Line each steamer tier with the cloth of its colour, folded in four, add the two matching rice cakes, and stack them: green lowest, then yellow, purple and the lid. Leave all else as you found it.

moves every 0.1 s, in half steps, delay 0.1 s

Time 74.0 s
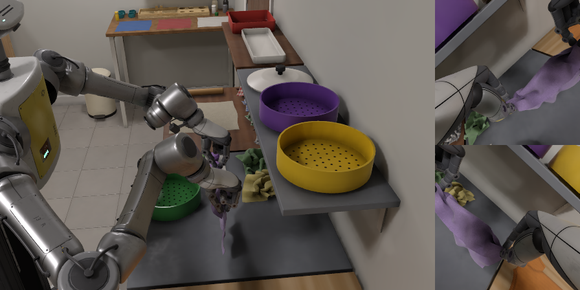C532 R503681459500600500596500526000t517543633i518559634m507549567r489547560e444651372 L498681509500600500400500508000t518456633i518440634m507452568r488453560e444668588

R492464500t501514495 L493464501t501487495
R496482501t501514495 Lt501487495
Rt501514495 Lt501487495
Rt501514495 Lt501487495
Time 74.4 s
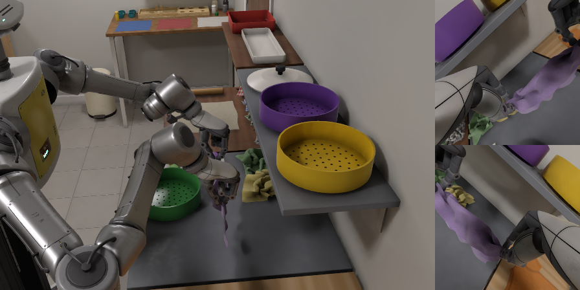C532 R502675459500600500596500527000t517543633i518559634m507549567r489547560e445647372 L497675509500600500400500508000t518456633i518440634m507452568r488453560e446664587

Rt501514495 Lt501487495
Rt501514495 L496498501t501487495
Rt501514495 Lt501487495
Rt501514495 Lt501487495
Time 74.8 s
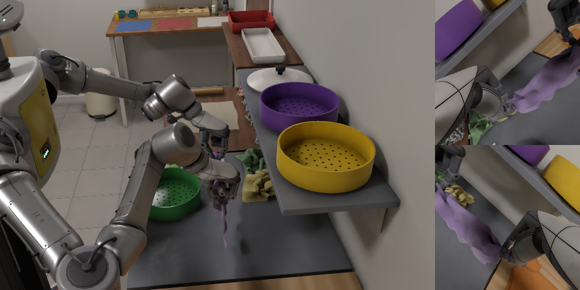C532 R502675459500600500596500527000t517543634i518559634m507549567r489547560e445647372 L497675509500600500400500508000t518456633i518440634m507452568r488453560e446664587

Rt501514495 Lt501487495
Rt501514495 Lt501487495
Rt501514495 Lt501487495
Rt501514495 Lt501487495
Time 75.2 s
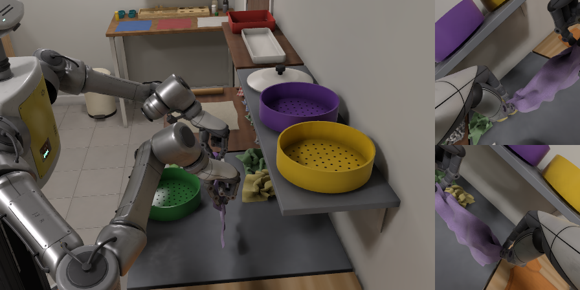C532 R502675459500600500596500527000t517543634i518559634m507549567r489547560e445647372 L497675509500600500400500508000t518456633i518440634m507452568r488453560e446664587

Rt501514495 Lt501487495
Rt501514495 Lt501487495
Rt501514495 Lt501487495
Rt501514495 Lt501487495
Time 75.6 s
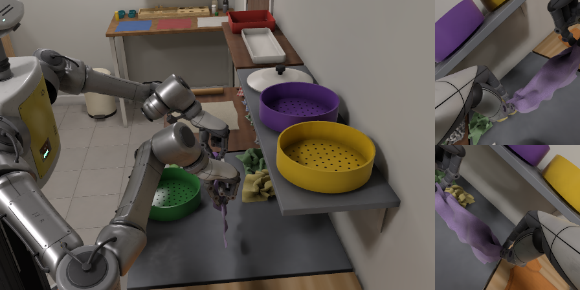C532 R502675459500600500596500527000t517543634i518559634m507549567r489547560e445647372 L497675509500600500400500508000t518456633i518440634m507452568r488453560e446664587

Rt501514495 Lt501487495
Rt501514495 Lt501487495
Rt501514495 Lt501487495
Rt501514495 Lt501487495
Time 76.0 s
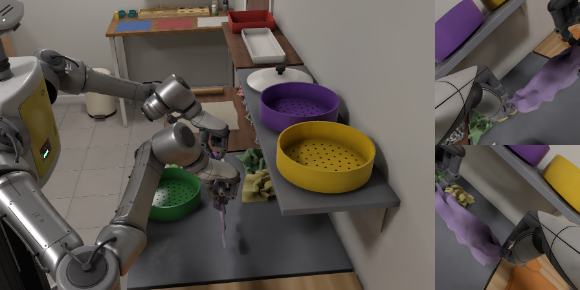C532 R502675459500600500596500527000t517543634i518559634m507549567r489547560e445647372 L497675509500600500400500508000t518456633i518440634m507452568r488453560e446664587

Rt501514495 Lt501487495
Rt501514495 Lt501487495
Rt501514495 Lt501487495
Rt501514495 Lt501487495
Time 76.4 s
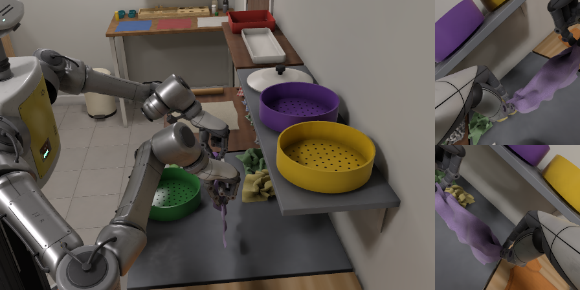C532 R502675459500600500596500527000t517543634i518559634m507549567r489547560e445647372 L497675509500600500400500508000t518456633i518440634m507452568r488453560e446664587

Rt501514495i502486495 Lt501487495
Rt501514495 Lt501487495
Rt501515495 Lt501487495
Rt501516494 Lt501487495
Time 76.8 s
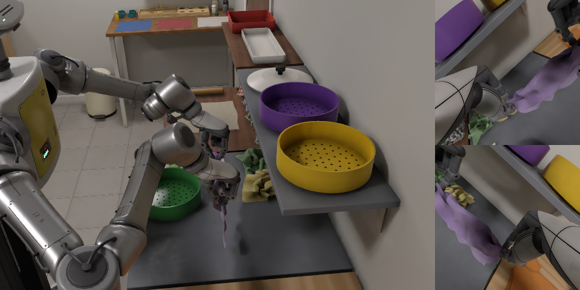C532 R502675459500600500596500527000t517542634i518559635m507549567r489547560e445647372 L497675509500600500400500508000t518456633i518440634m507452568r488453560e446664587

Rt501516494 Lt501487495
Rt502516494i503486494 Lt501487495
R494500500501502499500t502516494 L496500501500498500500t501487495e501496501
R490502495501504499500t501516494 L492502500500494500500t501487495e504490504
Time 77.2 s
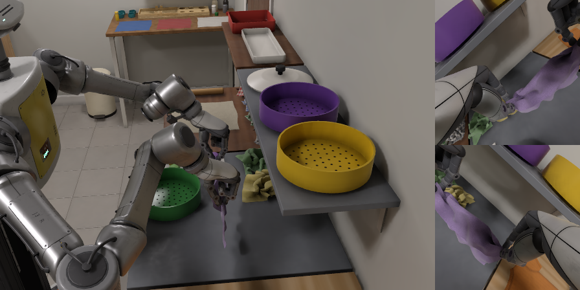C532 R502675459500600500596500527000t517543634i518559635m507549567r489547560e445647372 L497675509500600500400500508000t518456633i518440634m507452568r488453560e446664587

R490502492500506500500t502516494 L489504499500494500500t501487495e504486507
R490502492500506500500t501516494 L487504501500494500500t501487495e504486507
R489504494500506500500t501516494 L489504502500494500500t501487495e504486507
R489506494500506500500t501516494 L490504501500494500500t501487495e504486507
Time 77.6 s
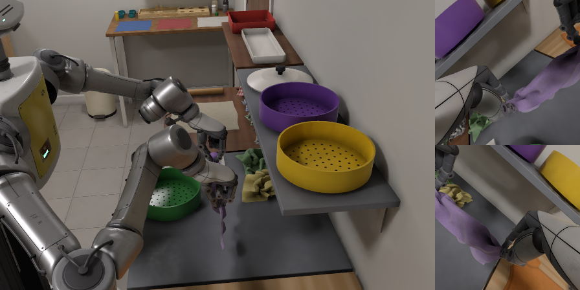C532 R500676457500600500597500523000t517543634i519559635m507549567r489547560e444647370 L495676509500600500400500503000t518456633i518440634m507452568r488453560e447661588

R489504494497506500500t501516494 L490504501500494500500t501487495e504486504
R489504494497506500500t501516494 L490502501500494500500t501487495e503488506
R492502497500504500500t501516494 L491502502t501487495e501492504
Rt501516494 Lt501487495e501496504
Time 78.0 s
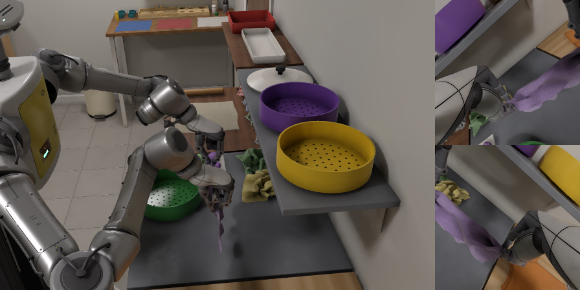C532 R499678456500600500598500519000t517543634i519559635m507549567r489547560e442648370 L493677509500600500400500499000t518456633i518440634m507452568r488453560e448658590

Rt501516494 Lt501487495
Rt501516494 Lt501487495
R499496501t501516494 Lt501487495
Rt501516494 Lt501487495
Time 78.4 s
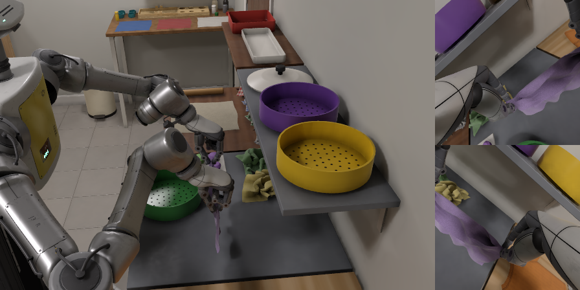C532 R498678456500600500598500519000t517543634i519559635m507549567r489547560e442648369 L493678509500600500400500499000t518456633i518440634m507452568r488453560e448658590

Rt501516494 Lt501487495
Rt501516494 Lt501487495
Rt501516494 Lt501487495
Rt501516494 Lt501487495
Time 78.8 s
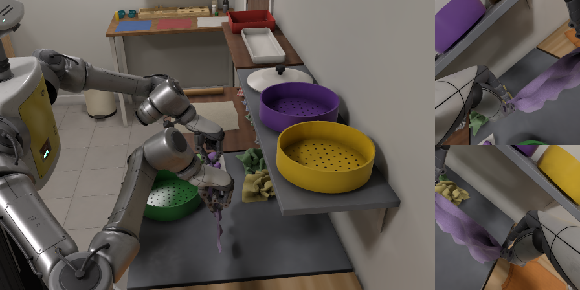C532 R498677455500600500598500519000t517543634i519559635m507549567r489547560e442648369 L493678509500600500400500499000t518456633i518440634m507452568r488453560e448658590

Rt501516494 Lt501487495
Rt501516494 Lt501487495
Rt501516494 Lt501487495
Rt501516494 Lt501487495
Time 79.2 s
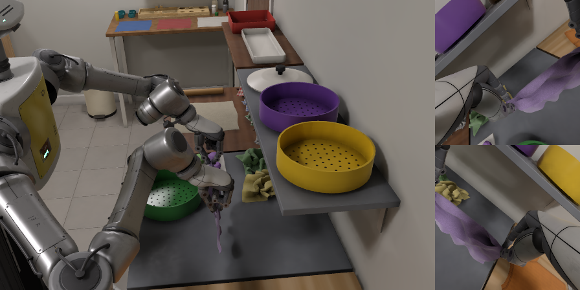C532 R498678455500600500598500519000t517543634i519559635m507549567r489547560e442648369 L493678509500600500400500499000t518456633i518440634m507452568r488453560e448658590

Rt501516494 Lt501487495
Rt501516494 Lt501487495
Rt501516494 L496498501t501487495
R487502501t501516494 L487500501t501487495e501490507
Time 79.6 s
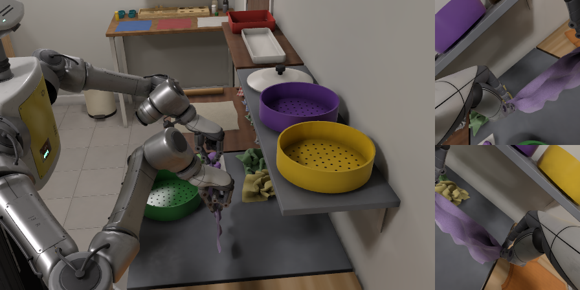C532 R498678456500600500598500519000t517543634i519559635m507549567r489547560e442648369 L493678509500600500400500499000t518456633i518440634m507452568r488453560e448658590

R476506500t501516494 L477504499t501487495e502478514
R473508500t501516494 L475508499t501487495e502478514
R476508500t501516494 L476510500t501487495e501482513
R483510499t501516494 L482510500t501487495e501486510
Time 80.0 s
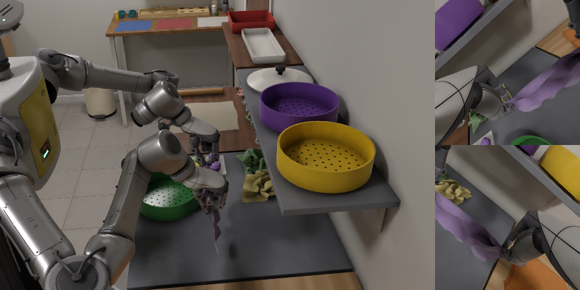C532 R494679455500600500598500519000t517543634i519559635m507549567r489547560e441649368 L489679508500600500400500499000t518456633i518440634m507452568r488453560e448655592

R489512499t501516494 L487512501t501487495e501488510
R494516503t501516494 L496514501t501487495e498496507
R500516503t501516494 L501516501t501487495e497502506
R506518503t501516494 L504518502t501487495
